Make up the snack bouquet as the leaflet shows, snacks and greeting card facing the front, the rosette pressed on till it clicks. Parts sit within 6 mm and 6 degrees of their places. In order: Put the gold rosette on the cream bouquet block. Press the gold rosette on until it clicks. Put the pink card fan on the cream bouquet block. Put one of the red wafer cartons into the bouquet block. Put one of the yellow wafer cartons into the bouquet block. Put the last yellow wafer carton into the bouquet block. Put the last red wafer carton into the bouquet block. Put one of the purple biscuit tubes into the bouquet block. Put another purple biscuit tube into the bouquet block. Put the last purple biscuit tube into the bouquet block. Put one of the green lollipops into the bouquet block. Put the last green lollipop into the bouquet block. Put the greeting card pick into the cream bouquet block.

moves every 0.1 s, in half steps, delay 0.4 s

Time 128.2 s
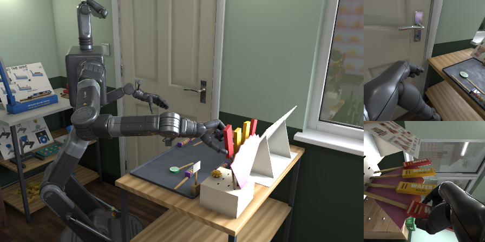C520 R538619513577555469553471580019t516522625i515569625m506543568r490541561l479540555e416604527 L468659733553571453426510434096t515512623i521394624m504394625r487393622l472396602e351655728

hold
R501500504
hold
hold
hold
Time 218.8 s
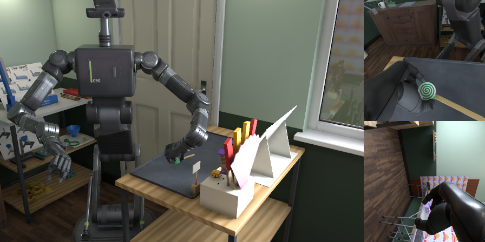C520 R380661528485567427593485466022t515521625i515573626m506543574r490540566l479539560e310633625 L492676602504588547600500493026t515483625i516428626m506456569r490460561l478461556e520623649

L500494498498498500500
L504488493494496499500
L509480482488490497500
L516472471481486493500
L522464462475482492500
L526458455470478490500
L526456453468476490500
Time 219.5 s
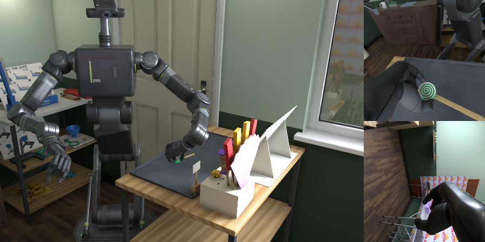C520 R380661528485567427593485466022t515521625i515573626m506543574r490540566l479539560e310633625 L492675601503589545600500494026t515483625i516428626m506456569r490460561l478461556e521623650

L526454453468476490500
L526454453468478490500t502494500i500506499m500500499r500499499l501499499
L526454455468478490500
L526452455466476487500
L526452455466476489500
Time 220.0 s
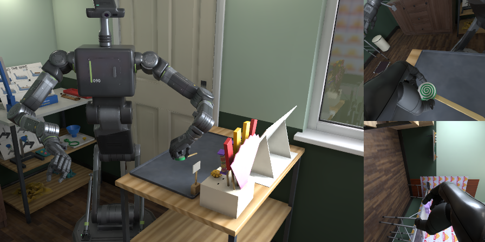C520 R380661528485567427593485466022t515521625i515573626m506543574r490540566l479539560e310633625 L498667590504597525599493511026t515483625i516428626m506456569r490460561l478461556e526618653

L524452455468478490500e516476519
L522452454468478490500t499494499
L519452451468478490500
L517452451466478489500
L517452449466478489500
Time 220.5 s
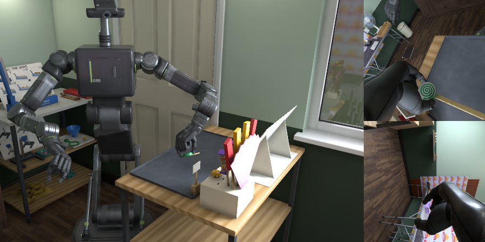C520 R380661528485567427593485466022t515521625i515573626m506543574r490540566l479539560e310633625 L505656577511599498594491534026t517483625i515428626m506456568r490459561l479460555e530612659

L515452448465478491500
L511454447465478491500
L510458445465478491500
L510460445466478489500
L510462445466480489500
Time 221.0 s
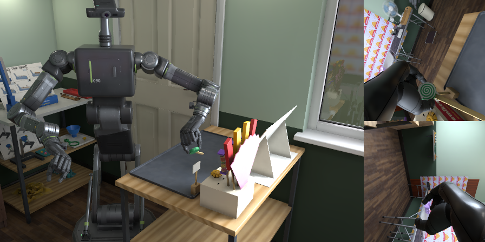C520 R380661528485567427593485466022t515521625i515573626m506543574r490540566l479539560e310633625 L511644563522594473584495554026t516483625i515428626m506456568r490459561l479460555e532609661

L510468447465480491500
L511474449465478491500
L510482451465478491500
L512488454465478491500
L513496456465478491500
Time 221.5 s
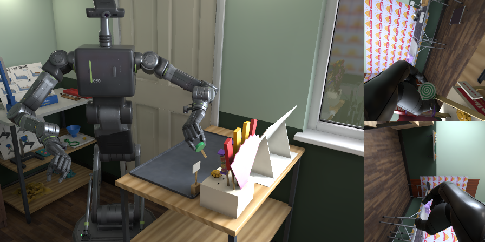C520 R380661528485567427593485466022t515521625i515573626m506543574r490540566l479539560e310633625 L515634548536581453572508569026t516483625i515428626m506456568r490459561l479460555e531611659

L513504458465478491500
L512512462467478492500
L512522470471480493500
L513528481477484494500
L513532491485490494500
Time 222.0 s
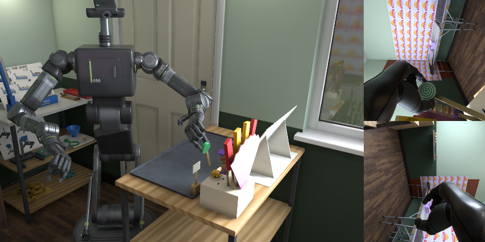C520 R380661528485567428593485466022t515521625i515573626m506543574r490540566l479539560e310633625 L520629534551561440559525576026t516483625i515428626m506456568r490459561l479460555e523623655

L511528499493494496500
L506518501
L503510503
hold
hold
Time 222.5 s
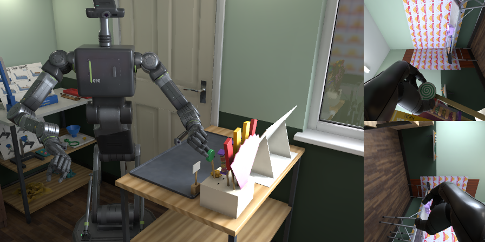C520 R380661528485567427593485466022t515521625i515573626m506543574r490540566l479539560e310633625 L524634526563544436550540577026t516483625i515428626m506456568r490459561l479460555e508638652

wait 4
L497496503
hold
L498496501
L498496501
hold
hold
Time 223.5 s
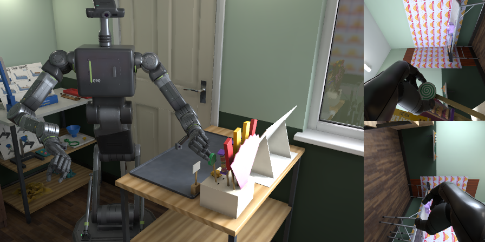C520 R380661528485567427593485466022t515521625i515573626m506543574r490540566l479539560e310633625 L525637527564543436549541577026t516483625i515428626m506456568r490459561l479460555e506640652

L500500502499500498500
L499502504499500496500
L499506504501500494500
L499504504501498496500
hold
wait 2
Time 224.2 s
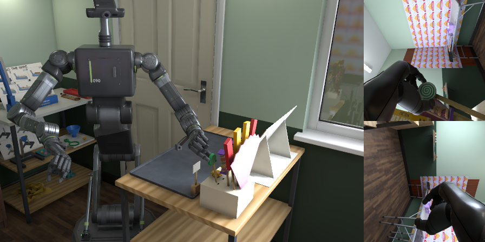C520 R380661528485567427593485466022t515521625i515573626m506543574r490540566l479539560e310633625 L525638527565542436550540577026t516483625i515428626m506456568r490459561l479460555e505640652

L500498502499500498500
L501500502
L502502500
L504502501500498498500
L504502501t499494499
L503502503
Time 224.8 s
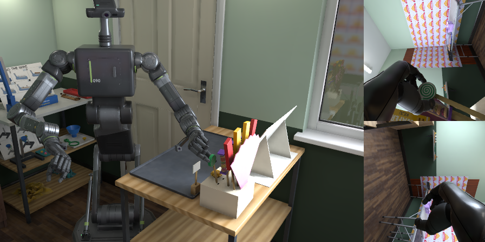C520 R380661528485567427593485466022t515521625i515573626m506543574r490540566l479539560e310633625 L525639527566541437550539577026t516483625i515428626m506456568r490459561l479460555e504641652

L501500502
L501500502
L499502504
L499504506
L497504505
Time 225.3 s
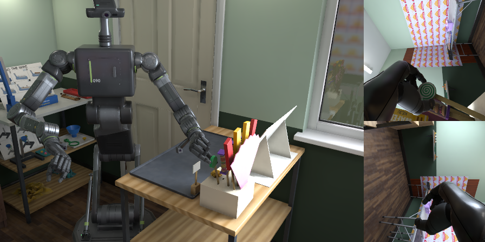C520 R380661528485567427593485466022t515521625i515573626m506543574r490540566l479539560e310633625 L526640527567540438550538578026t515483625i515428626m506456568r490459561l479460555e504641652

hold
hold
hold
L499502504
L500506506500502502500
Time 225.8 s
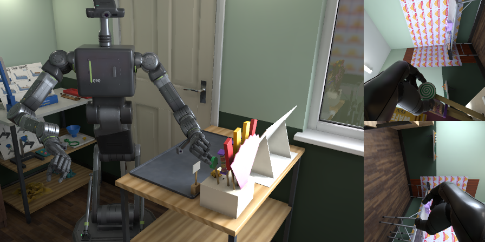C520 R380661528485567427593485466022t515521625i515573626m506543574r490540566l479539560e310633625 L526641527567540438550538578026t515483624i515428626m506456568r490459561l479460555e504642653

L502508507
L503506505500500500500
L501504504
hold
hold
L498496501
